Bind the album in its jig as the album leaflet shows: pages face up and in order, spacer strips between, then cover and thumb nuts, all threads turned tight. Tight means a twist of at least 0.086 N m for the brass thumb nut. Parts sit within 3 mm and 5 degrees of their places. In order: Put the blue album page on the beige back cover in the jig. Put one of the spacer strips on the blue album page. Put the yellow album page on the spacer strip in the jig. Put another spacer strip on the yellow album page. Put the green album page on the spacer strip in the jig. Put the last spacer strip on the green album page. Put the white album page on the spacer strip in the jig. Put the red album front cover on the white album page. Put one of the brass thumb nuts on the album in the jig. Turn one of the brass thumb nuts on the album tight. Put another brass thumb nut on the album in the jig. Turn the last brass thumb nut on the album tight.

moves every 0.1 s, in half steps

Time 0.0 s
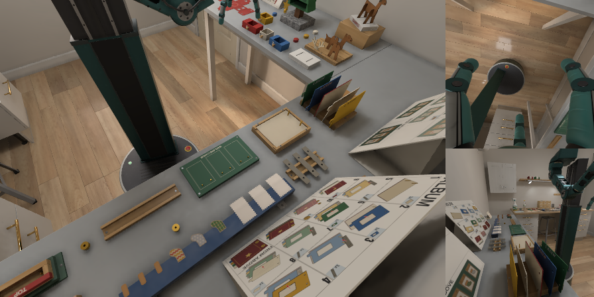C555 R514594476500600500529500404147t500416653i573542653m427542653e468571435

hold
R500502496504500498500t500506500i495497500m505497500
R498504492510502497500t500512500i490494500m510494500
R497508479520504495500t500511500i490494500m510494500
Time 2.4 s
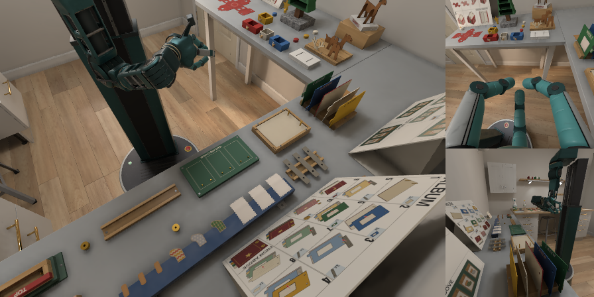C555 R487602419560548564536555425009t500483650i510506650m490506650e408607404

Rt500504499i495497498m505497498 B505500503
Rt500511495i489494493m511494493 B518500510
Rt500501501i504502502m496502502 B535501519
B546501526
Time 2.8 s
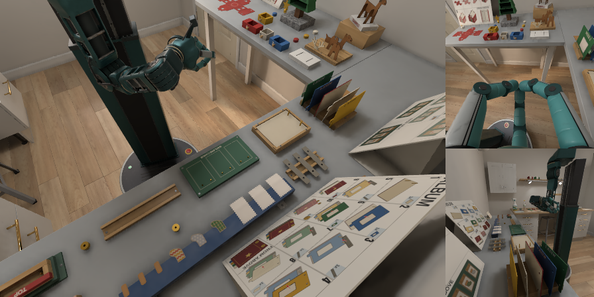C555 R490602415558549566539554426005t500487650i509505650m491505650e411607398

B548501526
B541501522
B526500515
Rt500499500 B512500505
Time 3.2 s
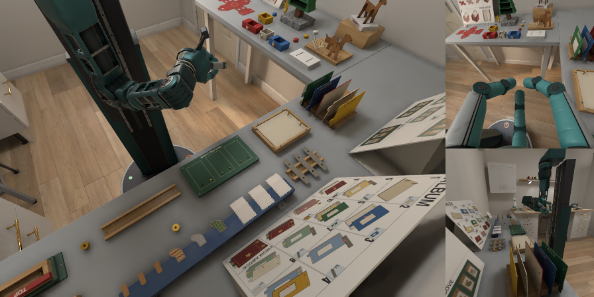C555 R496602403554548569543555429015t500484652i514508652m486508652e418607383

B512500499
B524500499
B540500499
B552500500
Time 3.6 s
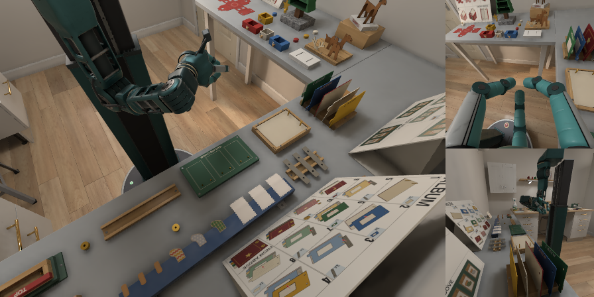C555 R499602395554549569543554428016t500483652i514508652m486508653e421607374

B560500500
B563500500
B562500500
B556500500
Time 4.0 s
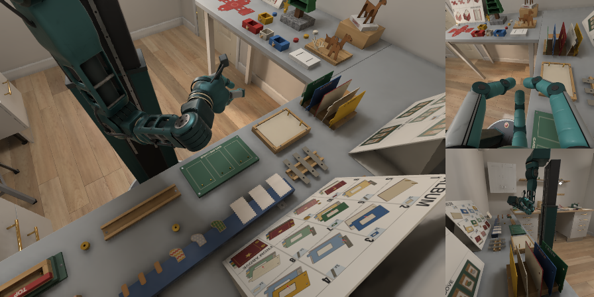C555 R509602370554548569543555428016t500483652i514508652m486508653e431607350

B548500500
B537500500
B523500500
hold
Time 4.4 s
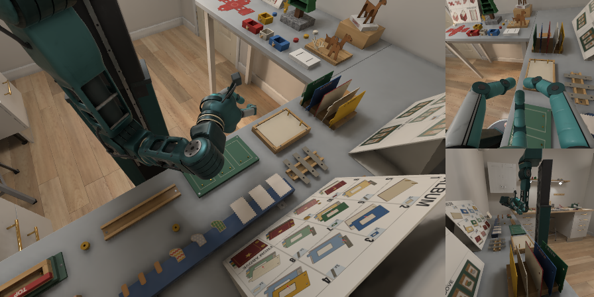C555 R515602356554548569543555428016t500483652i514508652m486508653e437607335

hold
R495498509
hold
hold
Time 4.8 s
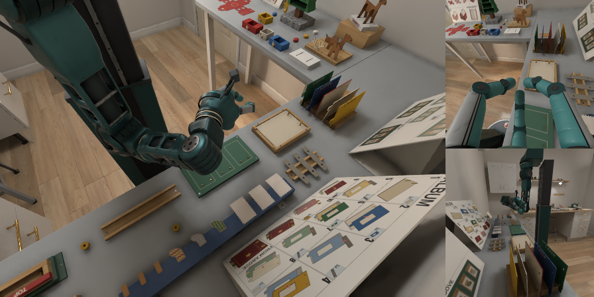C555 R514602358554549569543554428016t500483652i514508653m486508653e437607335

R511504499497498495500
R521508512489496487500
R537514526482494478500
R555520535473492469500
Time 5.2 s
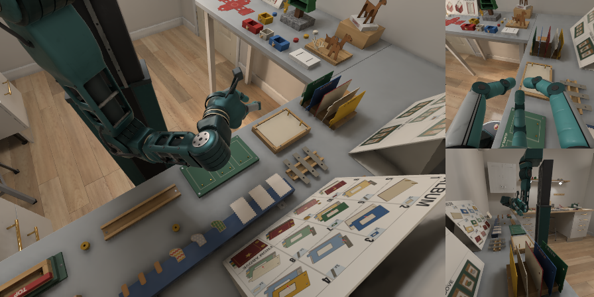C555 R520604361557548566551543425016t500483652i514508653m486508653e439607335

R571526541466490459500
R579528543463488452500
R583530546461486448500
R581528547459486449500
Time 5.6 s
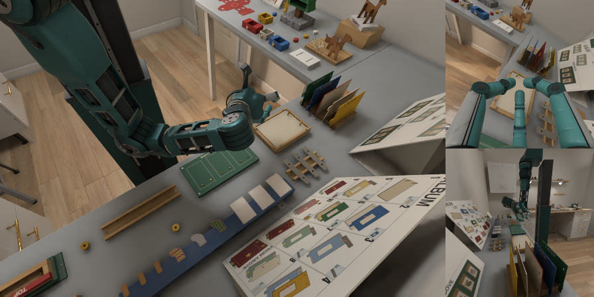C555 R535609369566545560564507424016t500483652i514508653m486508653e447606334

R577528547458488451500
R576528545458486451500
R578528544458486451500
R577528542456486452500
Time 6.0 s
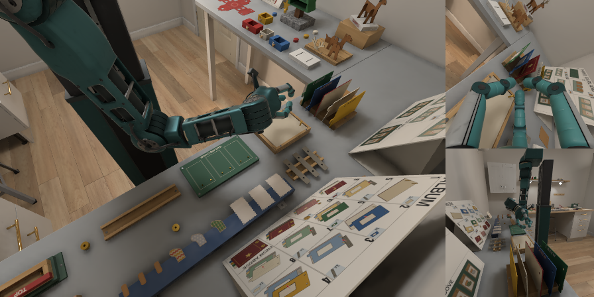C555 R551615378575537555566463435016t500483652i514508653m486508653e456604336

R574526542455484453500
R570524539456484455500
R562522536460486460500
R553518530465488466500
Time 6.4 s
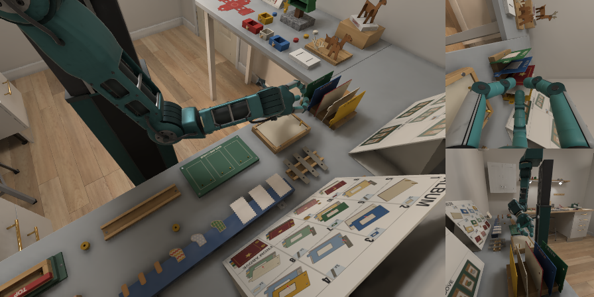C555 R566620387579528554554427459016t500483652i514508653m486508653e465601340

R537512520472490476500
R523508511481494485500
R511504504492498493500
hold
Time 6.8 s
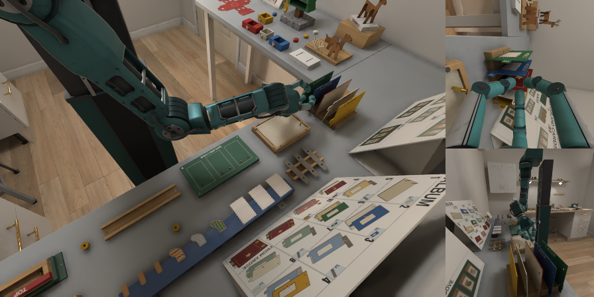C555 R572622390580525554545415473016t500483652i514508653m486508653e469599343

hold
R505502506497500499500
R510506515
R518510522496500497500
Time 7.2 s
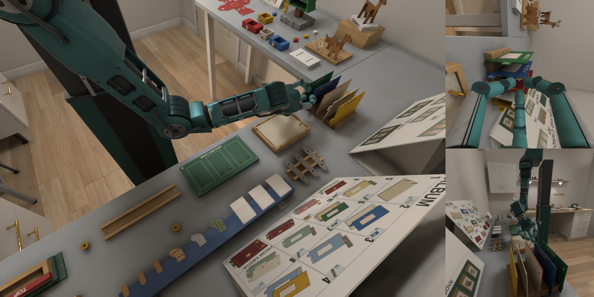C555 R573623392580526554545414474016t500483652i514508653m486508653e470599343

R523512524495500498500
R528512524
R528508520
R523508515
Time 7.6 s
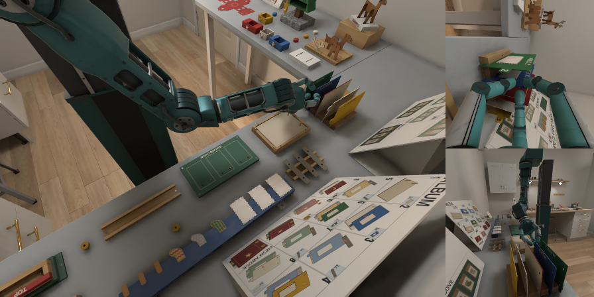C555 R579625396580526553544414476016t500483652i514508653m486508653e475596346

R517504512
R508502507
hold
hold
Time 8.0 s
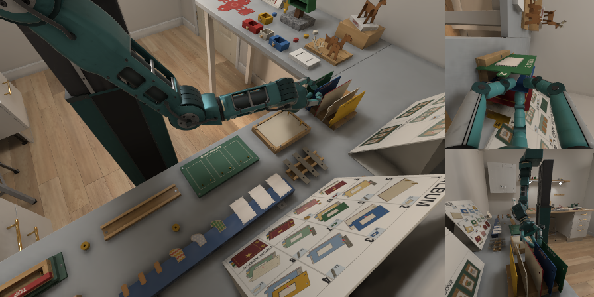C555 R580626398580526553544414476016t500483652i514508653m486508653e477594347

hold
Rt500504500i496497500m504497500
hold
Rt500505500i495497500m505497500
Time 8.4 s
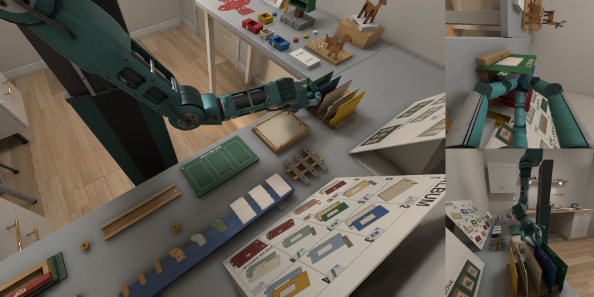C555 R580626397580526553544414476009t500486652i511506653m489506653e477594347

Rt500505500i495497500m505497500
Rt500504500i495497500m505497500
Rt500505500i494497499m501500499
Rt500505497i491495494m510494494
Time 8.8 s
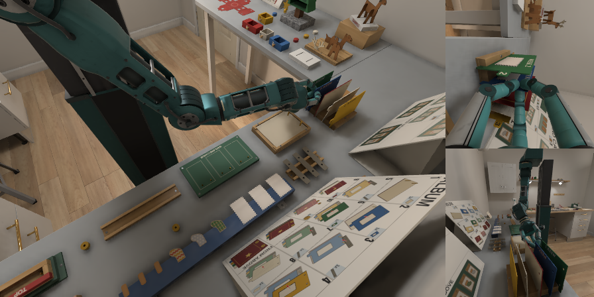C555 R580626397580526553544414476002t500491653i507504654m490506654e477594347

Rt500516489i477487482m525486481
Rt500525481i467481468m536479466
Rt500527480i466480466m538478463
R496494497
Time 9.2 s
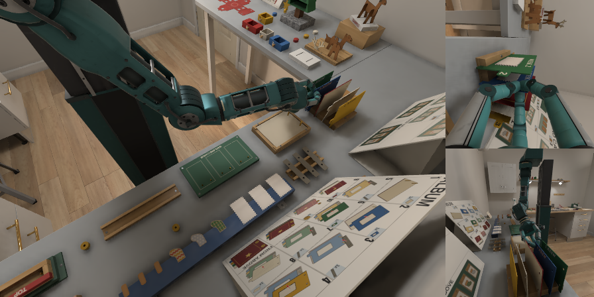C555 R580626397580526553544414476000t500494650i505503651m492505652e477594347

R492486493i467481467
R486472489
R480456486i466480466m536479465
R473432482
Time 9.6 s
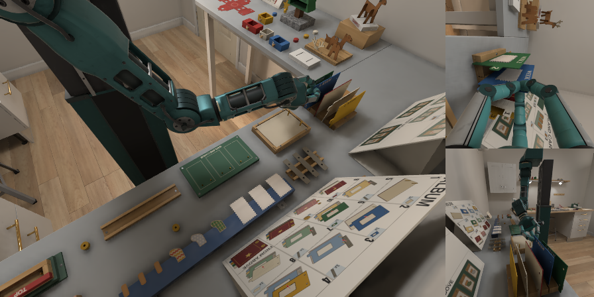C555 R577619395580527553544414476000t500494650i505503651m492505652e475596346

R471410481
R471404477505500502500
R471418468514500506500
R469452455527502514500
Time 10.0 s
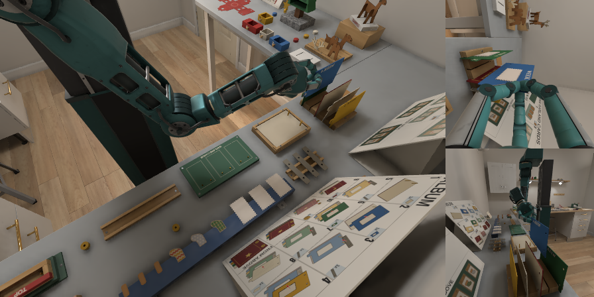C555 R570601389580526555547417470000t500494650i505503651m492505652e473597344

R467488443544504521500
R463512434555504526500
R460522433556506528500
R461524434555506531500
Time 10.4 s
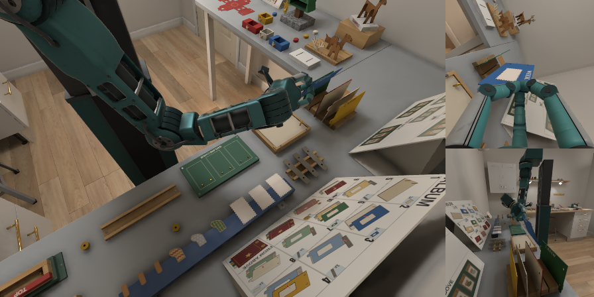C555 R562603376578520560559444442000t500494650i505503651m492505652e466601336

R461524439556508533500
R463524443554508533500
R461528448552506537500
R462530454550502538500
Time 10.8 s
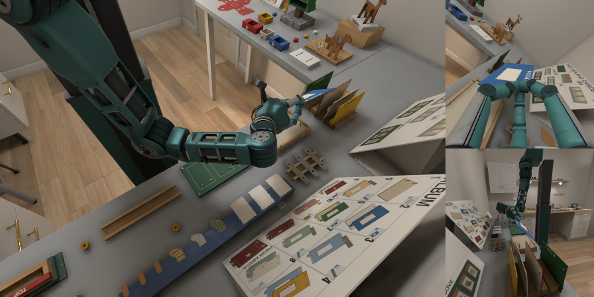C555 R554609364576516563565486425000t500494650i505503651m492505652e458603331

R465530461549500541500
R466538468544498545500
R468546471539498548500
R470550475533496548500
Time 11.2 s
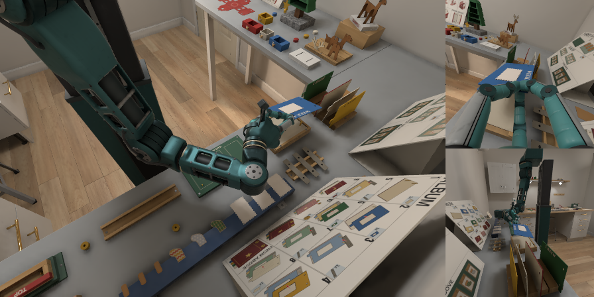C555 R547617358570519569562531428000t500494650i505503651m492505652e456603329

R474546479525496546500
R481536485519496538500
R487526491511496526500
R494514496505498515500
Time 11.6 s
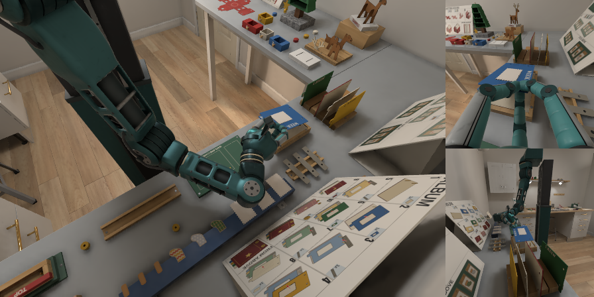C555 R543624355562526574554553435000t500494650i505503651m492505652e458603327

R497506499
hold
R500500500
hold
R503500501
R509504505497500499500
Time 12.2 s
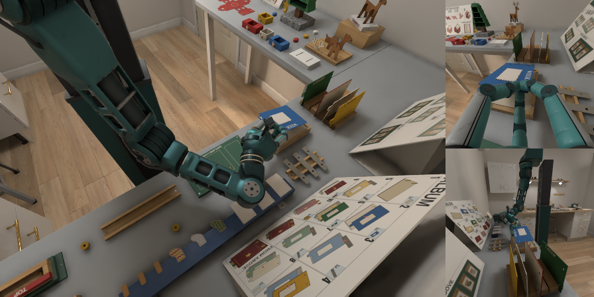C555 R543625355562527574553554435000t500494650i505503651m492505652e458603326

R510508506496500500500
R507512505
R503516501
R500520500
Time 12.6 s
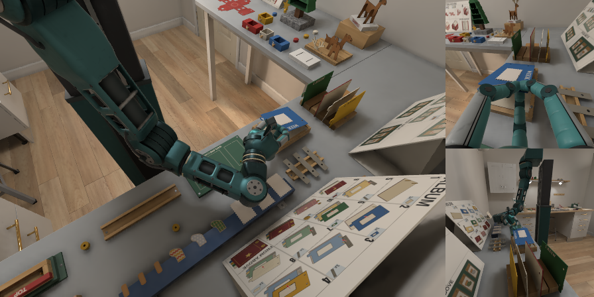C555 R545627356562528573553553434000t500494650i505503651m492505652e460602326

R500522500
R500522500
R500516500
hold
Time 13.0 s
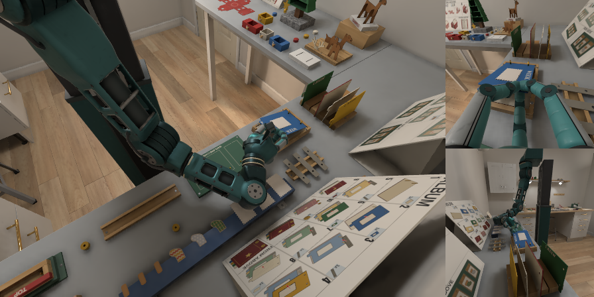C555 R544632356562528573554553434000t500494650i505503651m492505652e461602326

hold
hold
R500500500499500503500t500522484i469482471m534481470
R500502500498500505500t500510493i484491486m519489485
R500502500496500506500t500494500i503502498m500500497
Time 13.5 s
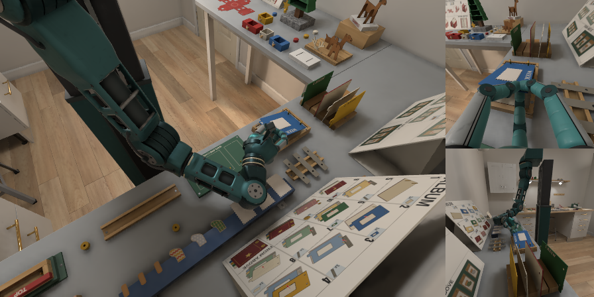C555 R545632356561530573553553434000t500493650i505503651m492505652e461602326

R500502500496500506500t500488502i510506501m492504500
R500502500496500506500t500488503i512507502m492505501
R500504500495500507500i511506503m492505502
R500504500495500507500t500498501i504502501m497502501
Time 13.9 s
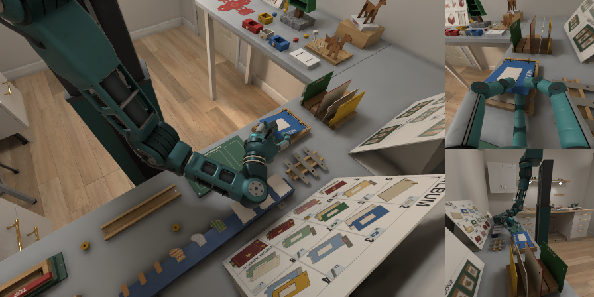C555 R545632356560534572550554432018t500482652i515509652m485509652e461602326

R499502498495500507500
R496502496494500510500i498499500m501500500
R489500492490500512500
R480498486487500515500
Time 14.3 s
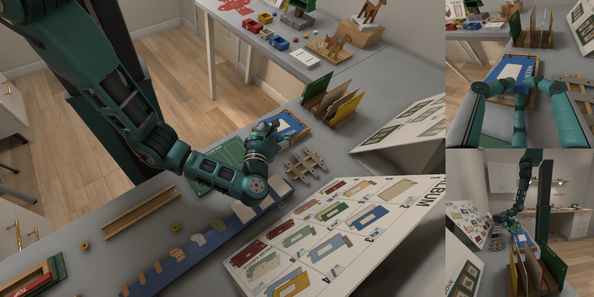C555 R544633355558541570547554430021t500481652i517510652m483510653e459602326

R472496480488500517500
R472486476487502520500
R476474474486504522500
R485458478488510526500
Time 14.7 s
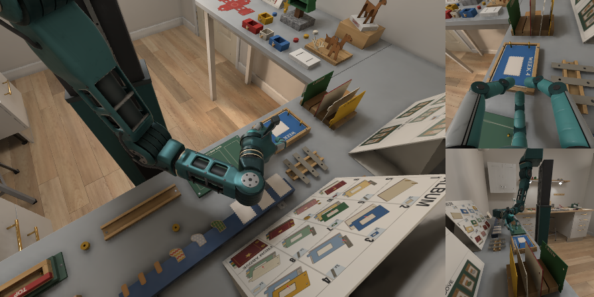C555 R538631350551557564538553424020t500481653i516509652m484509652e455603327

R495450485488516530500
R511458495485526537500
R525474501483534542500
R533486508485542541500
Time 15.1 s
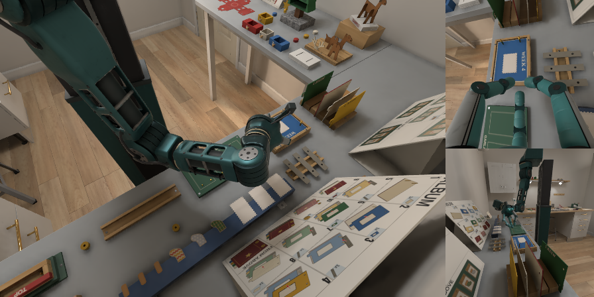C555 R539623348544575549510550414020t500481653i516509652m484509652e456603328

R535492512485546537500
R533498513486544531500
R529498513489538523500
R520498508493528517500
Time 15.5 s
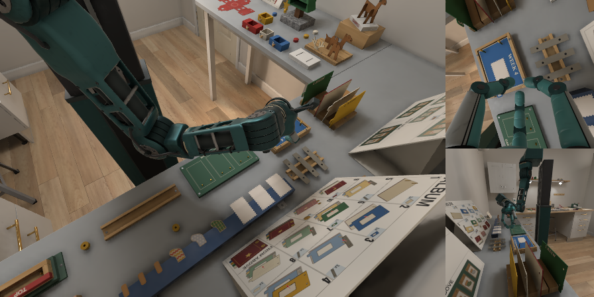C555 R546623350536589529473540412020t500481653i516509652m484509652e460602331

R512498505495518509500
R505500502497510504500
hold
hold
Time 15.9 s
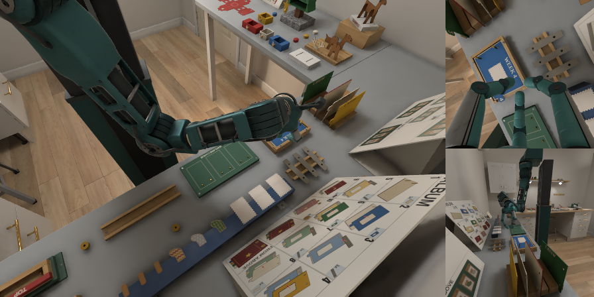C555 R548623350535591523463536414020t500481653i516509652m484509652e461602332

hold
Rt500497501i503502501m497502501
Rt500481505i517510505m484509505
Rt500460505i537521505m463521505
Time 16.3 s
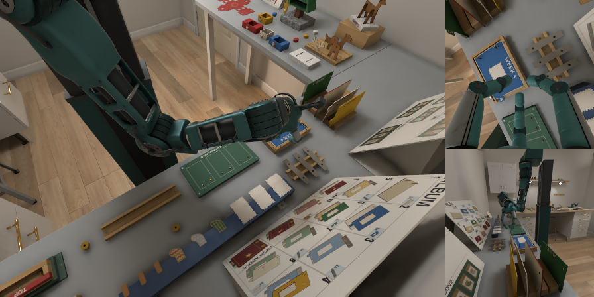C555 R548623350535591524463536414042t500470656i525515656m475514656e461602332

Rt500447500i548528500m452528500
Rt500455495i541524495m459524495
Rt500473495
Rt500488497
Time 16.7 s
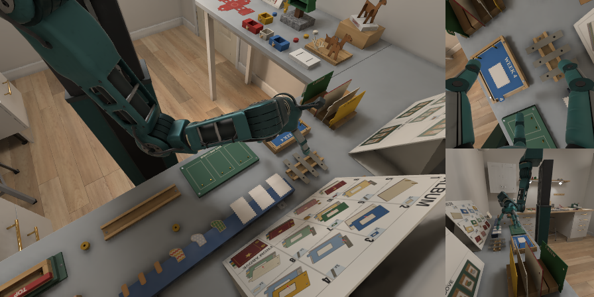C555 R548623350535591524463536414147t500417653i571541653m429541653e461602332

hold
hold
Rt500500499
Rt500511500i495497500m504497500
